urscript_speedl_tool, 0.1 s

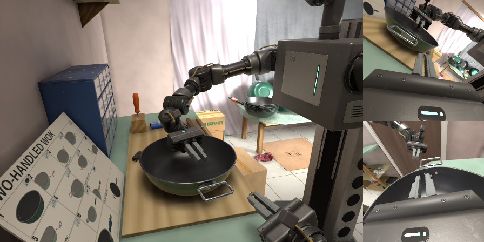R 41 352 585, 46 28 -84, -88 0 -48, 12. L 161 381 433, -39 5 92, 85 -36 38, 7. Base. Camera 475, -2 36 93, 100 5 0

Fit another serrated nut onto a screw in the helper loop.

speedl(in_tool([-0.053, 0.001, 0.058, 0.00, 0.00, 0.00]), a=5) # right
rq_move(227) # right
speedl(in_tool([-0.021, -0.106, 0.098, -0.01, 0.12, 0.20]), a=5) # left
rq_move(254) # left
set_base([0.000, 0.000, 0.00])
